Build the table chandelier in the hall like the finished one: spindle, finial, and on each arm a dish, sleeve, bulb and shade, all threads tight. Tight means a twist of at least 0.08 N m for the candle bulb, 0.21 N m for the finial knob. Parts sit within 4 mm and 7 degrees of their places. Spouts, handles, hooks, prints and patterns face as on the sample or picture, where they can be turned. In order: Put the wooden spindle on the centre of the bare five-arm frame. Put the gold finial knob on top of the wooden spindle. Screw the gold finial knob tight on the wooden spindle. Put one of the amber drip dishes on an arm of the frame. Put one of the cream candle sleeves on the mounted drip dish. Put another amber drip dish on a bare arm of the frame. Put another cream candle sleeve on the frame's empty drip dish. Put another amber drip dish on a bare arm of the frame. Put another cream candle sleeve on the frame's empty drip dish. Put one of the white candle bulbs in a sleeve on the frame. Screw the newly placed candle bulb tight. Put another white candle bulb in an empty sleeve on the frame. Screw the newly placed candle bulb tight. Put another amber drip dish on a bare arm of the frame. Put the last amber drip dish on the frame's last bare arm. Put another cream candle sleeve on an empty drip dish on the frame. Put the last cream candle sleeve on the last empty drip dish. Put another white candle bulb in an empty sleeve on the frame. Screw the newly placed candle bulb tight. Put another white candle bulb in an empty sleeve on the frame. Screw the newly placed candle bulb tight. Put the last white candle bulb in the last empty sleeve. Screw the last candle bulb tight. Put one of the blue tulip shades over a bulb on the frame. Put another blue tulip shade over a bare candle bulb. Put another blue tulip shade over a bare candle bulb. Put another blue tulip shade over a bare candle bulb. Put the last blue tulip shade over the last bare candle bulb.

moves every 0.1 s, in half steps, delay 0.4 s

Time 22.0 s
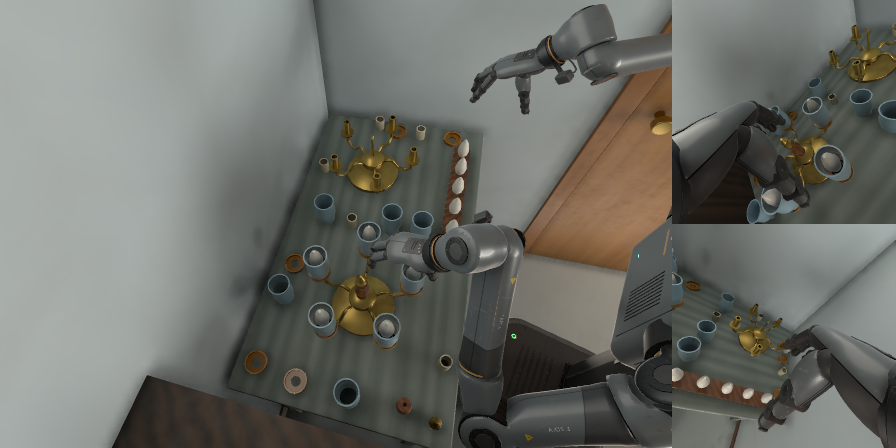C559 R582662427500600499413500550096t517487622i529606624m506607625r482607621e691638429 L519681334500600499587499450096t517513622i529394623m506393625r482393621e551698262

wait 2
Lr501511502
Lr504542495
Lr505563468
Lr503550450
Lr501522458
hold
Lr500501493
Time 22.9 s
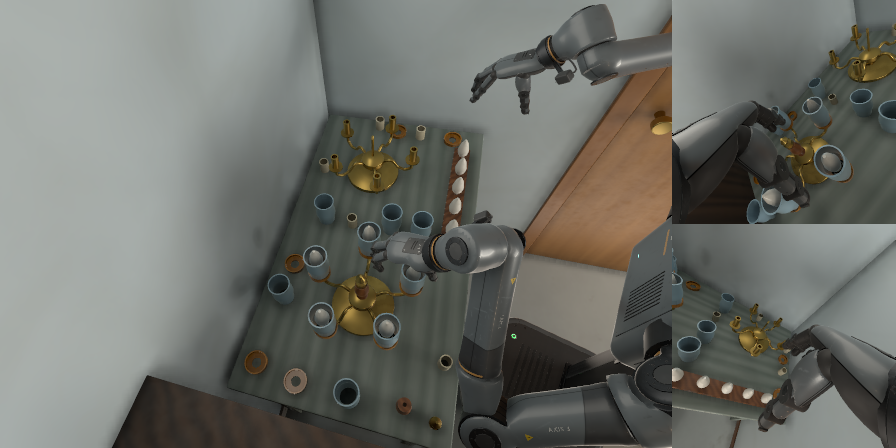C559 R582662427500600499413500550096t517487622i529606624m506607625r482607621e691638429 L519681334500600499587499450096t517513622i529394623m506393625r486439613e551698262

Lr500499495
hold
Rr501490501
Rr504458495
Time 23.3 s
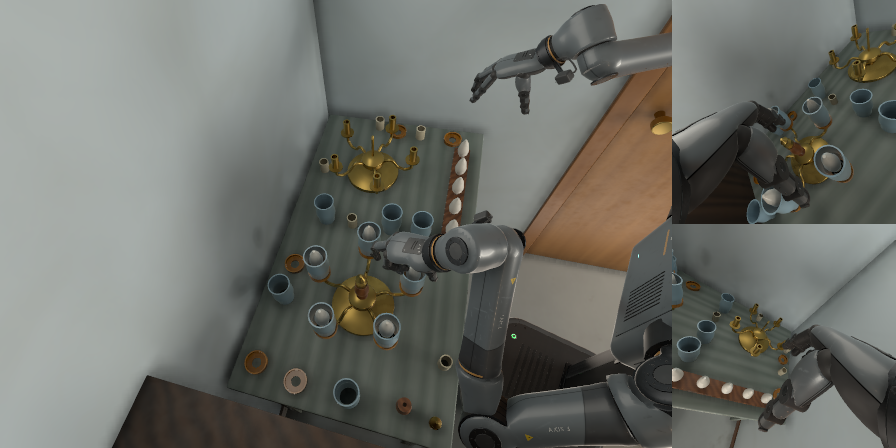C559 R582662427500600499413500550096t517487622i529606624m506607625r482607621e691638429 L519681334500600499587499450096t517513622i529394623m506393625r487461570e551698262

Rr505437468
Rr503450449
Rr501479455
hold
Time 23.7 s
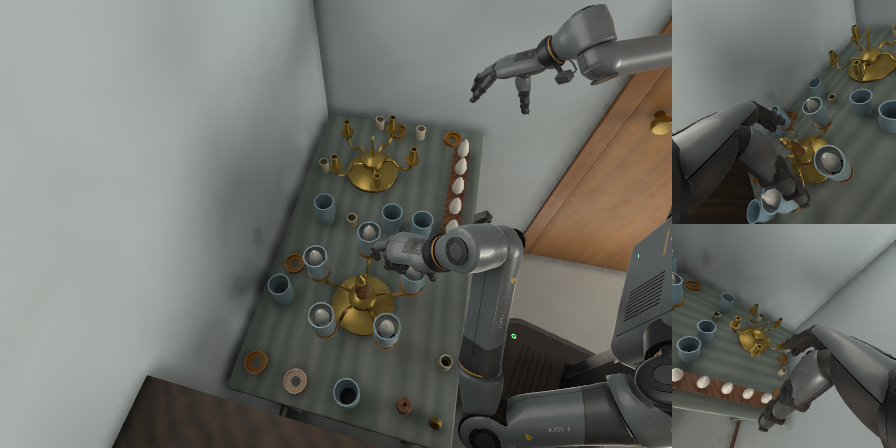C559 R582662427500600499413500550096t517487622i529606624m506607625r485576620e691638429 L519681334500600499587499450096t517513622i529394623m506393625r487460567e551698262

Rr500500493
Rr500500498
R500496500 L500496500
R500490500e500490500 L500490500e500490500
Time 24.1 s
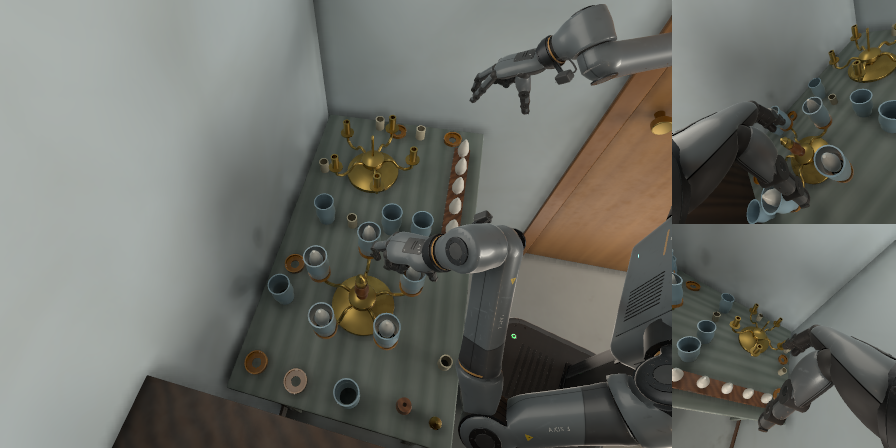C559 R582662427500600499413500550096t517487622i529606624m506607625r487540568e691638429 L519681334500600499587499450096t517513622i529394623m506393625r487460567e551698262

R500480500e502478499 L500480500e502480499
R502470499e502466499 L500470500e501468498
R501460498e500460500 L502460499e499460498
R499452498e498458501 L502452499e499456502
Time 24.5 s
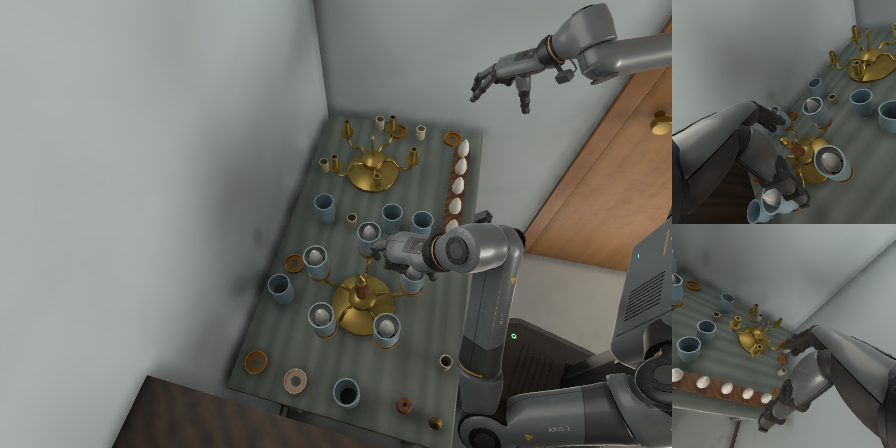C559 R582660427500600499413500550096t517487622i529606624m506607625r487540567e691637429 L519679334500600499587499450096t517513622i529394623m506393625r487460567e551697262

R500446500e494460502 L499446498e495452506
R500452500e496462501 L500452500e497456503
R500458500e498462501 L500458500e499460502
R500464500e500462500 L500464500e502464499
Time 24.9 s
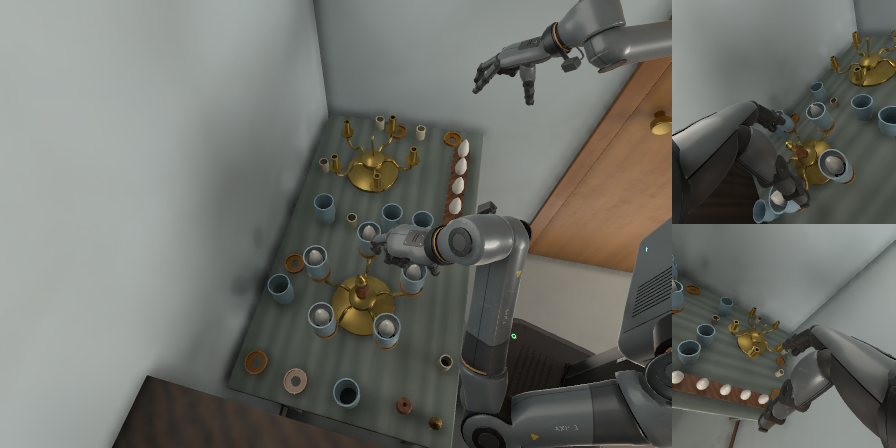C559 R582650427500600499413500550096t517487622i529606624m506607625r487540567e690629429 L520670334500600499587499450096t517513622i529394623m506393625r487460567e551689262

R500462500e500460500 L500462500e502462499
R499458498e500458500 L500458500e500458500
R500460500e500458500 L500460500e499460498
R500460500e500460500 L499460498e500460500
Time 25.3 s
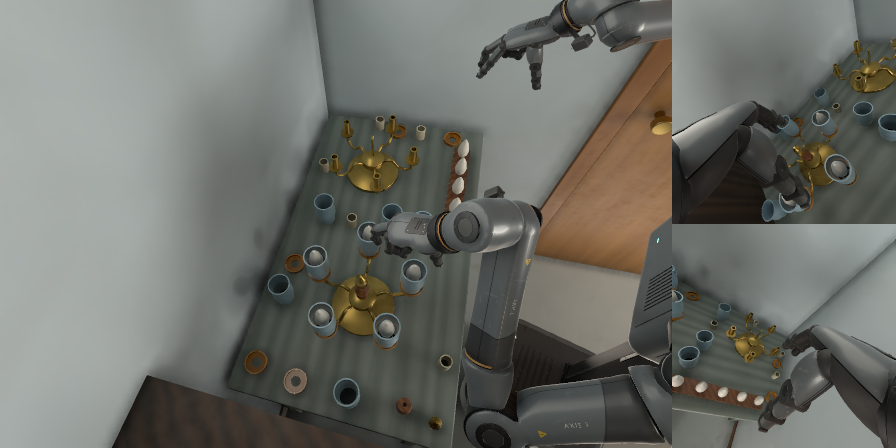C559 R582641427500600499413501550096t517487622i529606624m506607625r487540567e690621429 L519660334500600499587499450096t517513622i529394623m506393625r487460567e550680262

R500460500e500460500 L500462500e502460499
R500458500e502458499 L500460500e501458498
R500458500e502456499 L502458499e500458500
R502458499e500458500 L502456499e500458500
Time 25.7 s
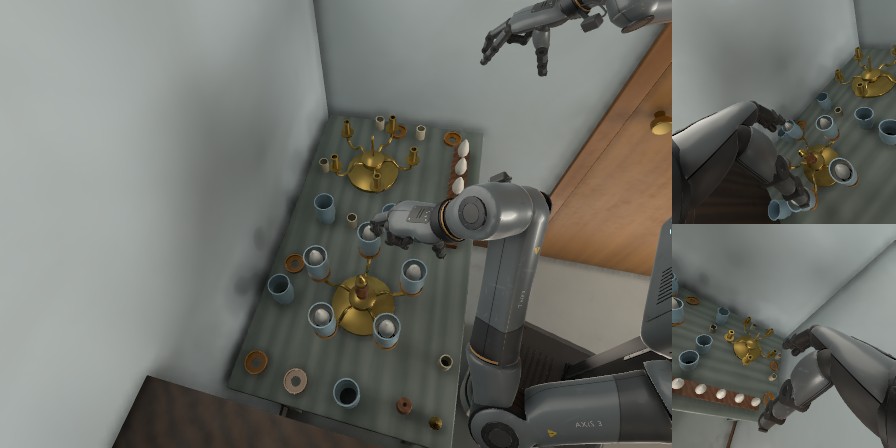C559 R582632427500600499413500550096t517487622i529606624m506607625r487540567e690611429 L519651334500600499587499450096t517513622i529394623m506393625r487460567e550671262

R502456499e500458500 L500456500e500456500
R499456498e500456500 L500456500e500456500
R500458500e500456500 L500456500e500458500
R500458500e500456500 L500456500e500458500
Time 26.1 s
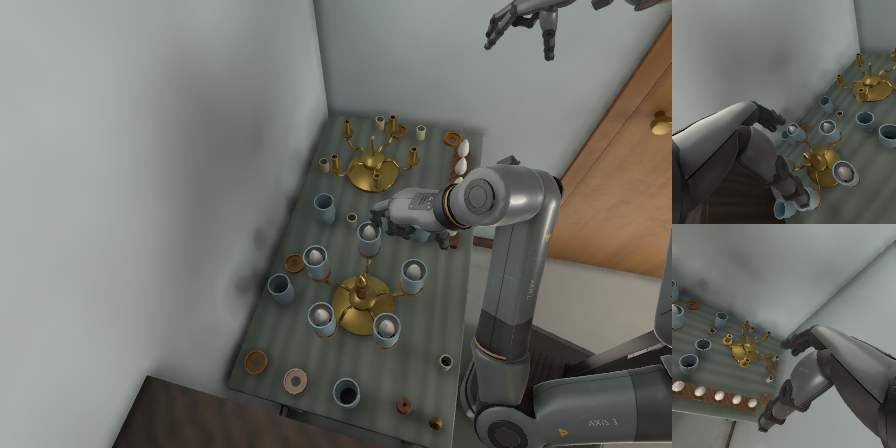C559 R582623427500600499413500550096t517487622i529606624m506607625r487540567e690602429 L520642334500600499587499450096t517513622i529394623m506393625r487460567e550661262

R500458500e500456500 L500458500e500458500
R500460500e500458500 L500460500e501460498
R500462500e502456499 L500464500e503462495
R499472498e505458496 L499472498e504468493
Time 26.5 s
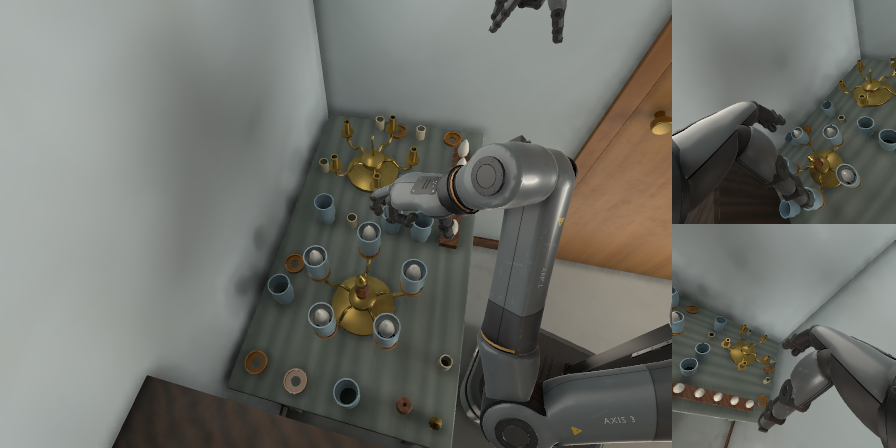C559 R582613427500600499413500550096t517487622i529606624m506607625r487540567e690592429 L519632334500600499587499450096t517513622i529394623m506393625r487460567e550652262

R500482500e503472497 L499482498e503478495
R500492500 L500492500
hold
hold
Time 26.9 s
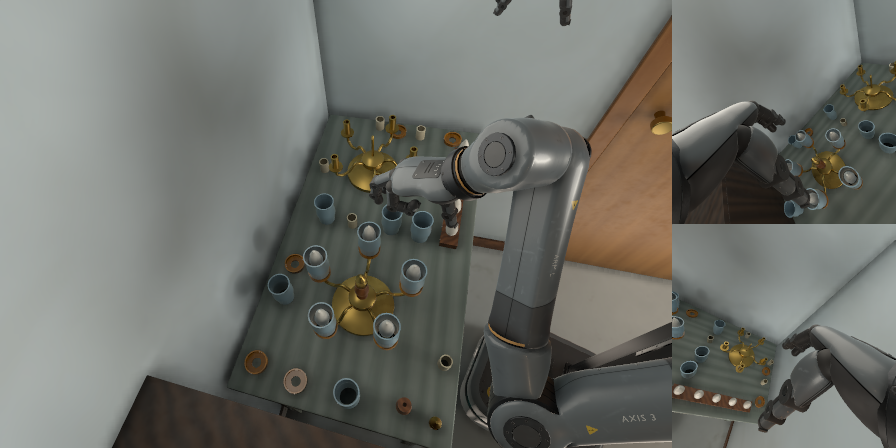C559 R582606427500600499413500550096t517487622i529606623m506607625r487540567e691583429 L519625334500600499587499450096t517513622i529394623m506393625r487460567e551643262

hold
hold
L485506492500512500500e500494473
R502498499 L466516485500528500500e500486444
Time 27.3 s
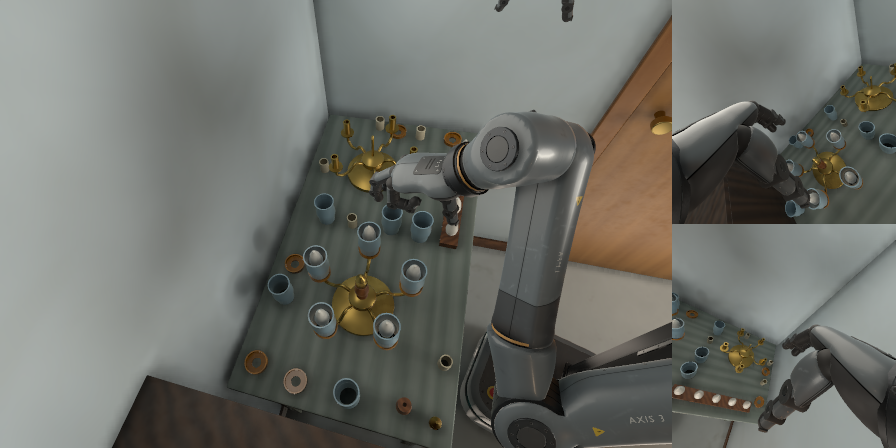C559 R582606427500600499413500550096t517487622i529606623m506607625r487540567e691582429 L519625334500600499587499450096t517513622i529394623m506393625r487460567e551642262

L447526474500544500500e502480422
L430532468502556501500e509486431
L422534467502560501500
L422536467502562499500
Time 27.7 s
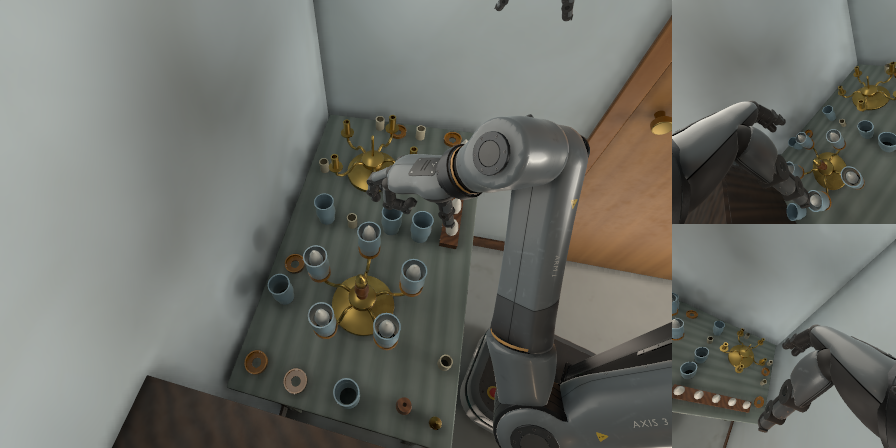C559 R582606428500600499413500550096t517487622i529606624m506607625r487540567e691581428 L516626333500600498581499442096t517513622i529394623m506393625r487460567e551641256

L424536468502562499500
L427532471501558502500
L439526476501548502500
L455520480501538502500
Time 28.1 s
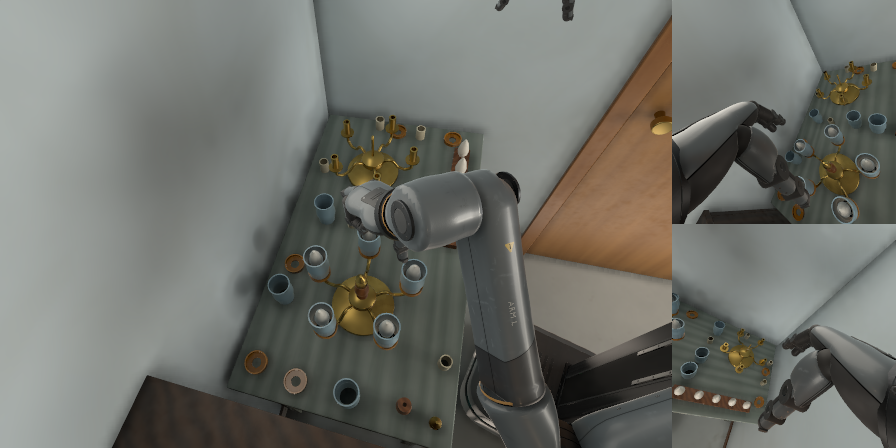C559 R582605427500600499413500550096t517487622i529606624m506607625r487540567e691581428 L498635324501600499542499409096t517513622i529394623m506393625r487460567e552638246

L471514487501524502500
L483508492501514502500
L493504496501508502500
L498500499500504500500
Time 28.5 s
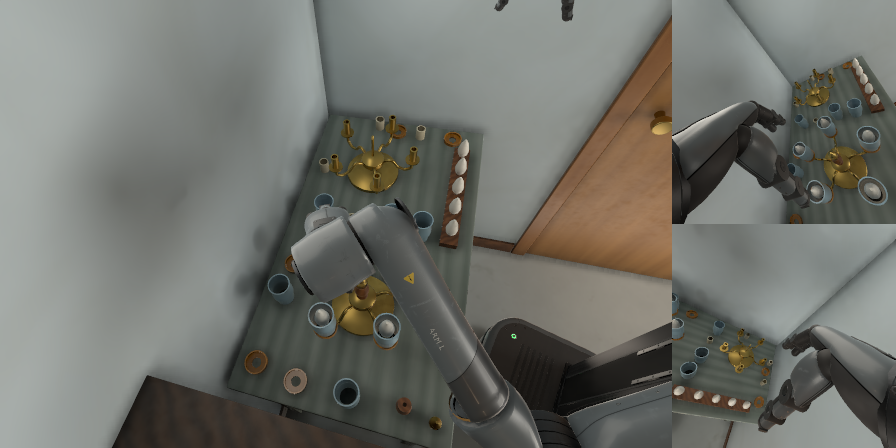C559 R582606427500600499413500550096t517487622i529606624m506607625r487540567e691581428 L486641319501600500510500401096t517513622i529394623m506393625r487460567e549633248

L498500499
hold
hold
hold
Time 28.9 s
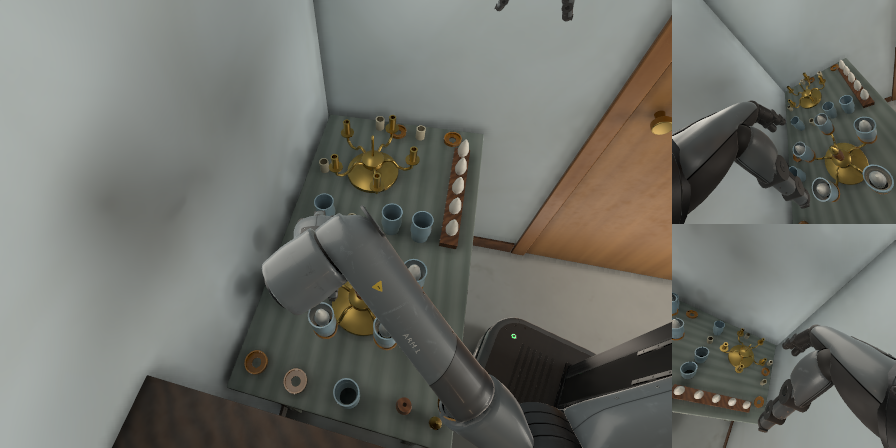C559 R582606427500600499413500550096t517487622i529606623m506607625r487540567e691581428 L484642319500600501505501400096t517513622i529394623m506393625r487460567e548632250

R494520485500496500500
R483542470500490500500
R473568452500482500500
R465588437500476500500
R461600430500476500500
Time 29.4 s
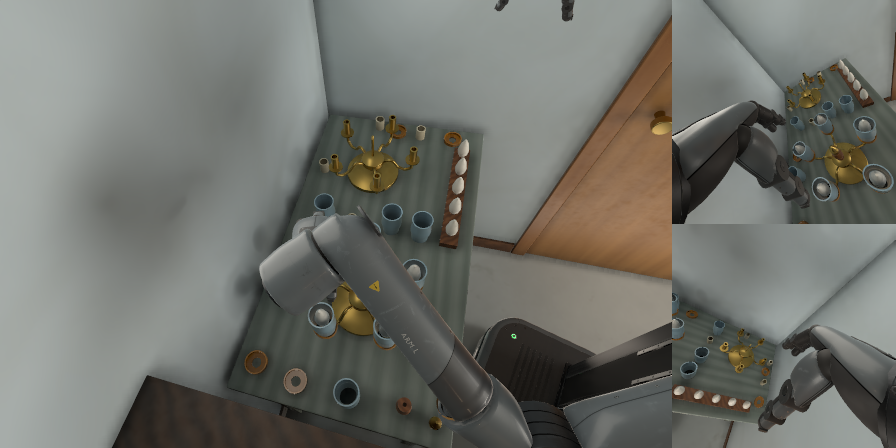C559 R582606427500600499413500550096t517487622i529606623m506607625r487540567e691582429 L484642319500600500505500400096t517513622i529394623m506393625r487460567e548632250

R460600428500476500500
R462600428500474500500
R462600428501474502500
R463600430501476502500
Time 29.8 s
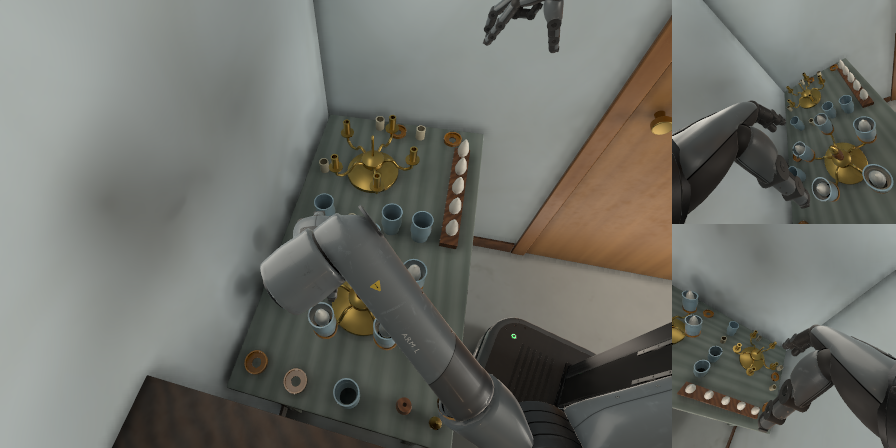C559 R574625413500600499406501535096t517487622i529606623m506607625r487540567e684591433 L484642319500600500505500400096t517513622i529394623m506393625r487460567e548632250

R463598430500476500500
R462600428500474500500
R463596431500476500500e448566486
R471582442501480502500e458552483
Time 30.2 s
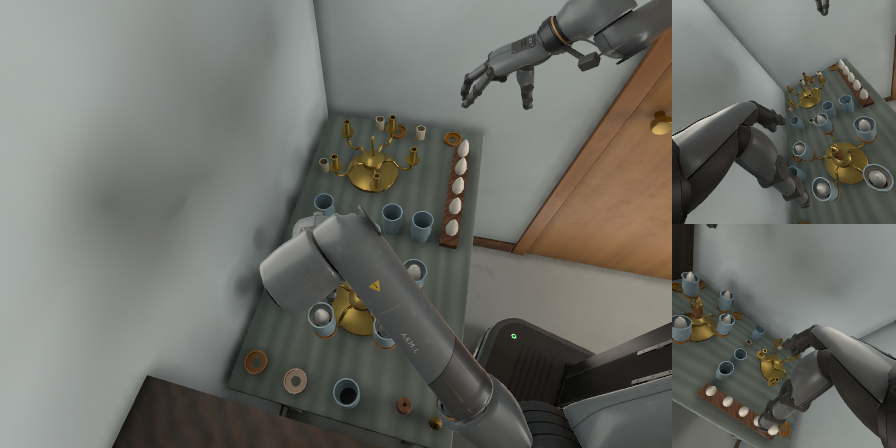C559 R566647398500600500401500516096t517487622i529606623m506607625r487540567e671608435 L484642319500600500505500400096t517513622i529394623m506393625r487460567e548632250

R477562457501484502500
R486540473500490500500
R494522485500494500500
R496510493
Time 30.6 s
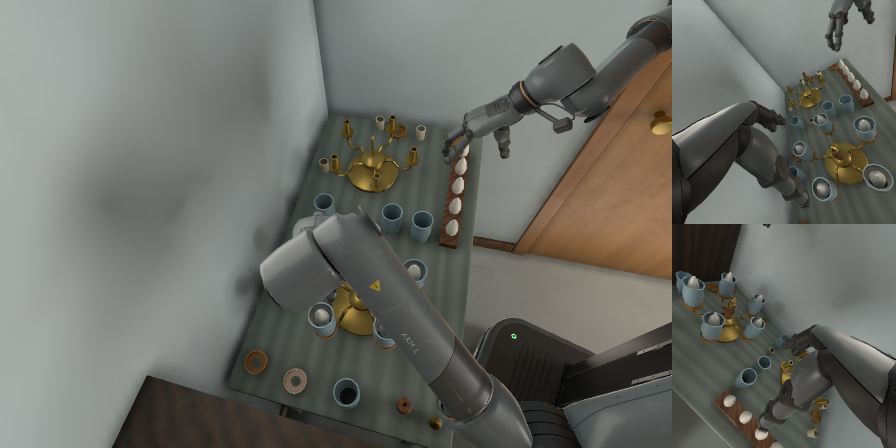C559 R558667383500600500400500498096t517487622i529606623m506607625r487540567e660623432 L484642318500600500505500400096t517513622i529394623m506393625r487460567e548632250

R499506496
hold
R500500500
hold
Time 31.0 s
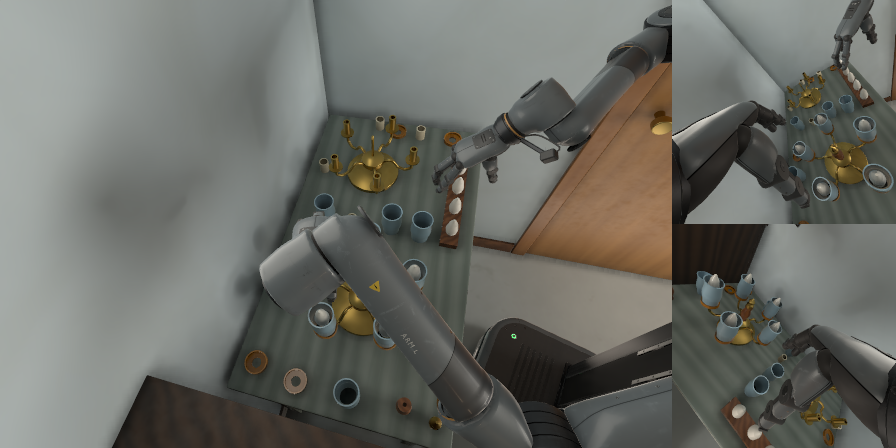C559 R556674378500600500400500493096t517487622i529606623m506607625r487540567e656627430 L484642318500600500505500400096t517513622i529394623m506393625r487460567e548632250

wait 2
R500500500e507532490
Re511568472
Re512582461
R501500498e509580454
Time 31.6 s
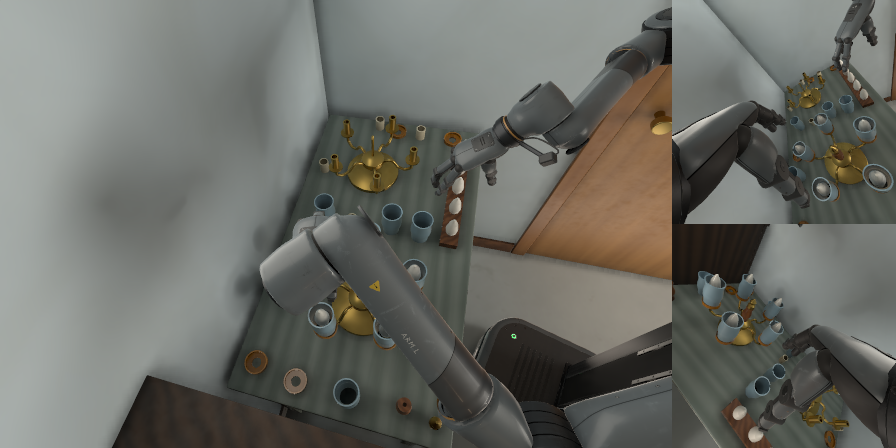C559 R556674378500600500400500493096t517487622i529606623m506607625r487540567e656627430 L484642319500600500505500400096t517513622i529394623m506393625r487460567e548632250

Re507580446
Re505578438
Re501574431
R500500500500498500500e497568426
